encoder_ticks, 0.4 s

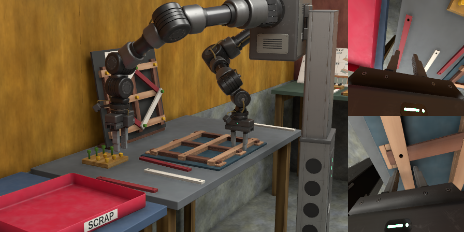R joints 55 -16 -123 98 -72 -36 -52, 197 35 825, 0 0 -100, 98 -19 0, 39. L joints 86 58 -126 75 -52 7 -78, 481 561 932, 0 0 -100, -15 -99 0, 34. Torso joints 903. Base. Camera -352 2195 1432, 35 -91 -21, -93 -36 0
2678,1869,644,3160,1228,1640,1462,39,3030,2708,616,2903,1460,2131,1158,34,903,0,0,2048

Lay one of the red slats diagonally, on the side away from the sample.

2698,1867,659,3203,1195,1648,1511,39,3000,2686,616,2860,1483,2147,1144,34,904,0,0,2048
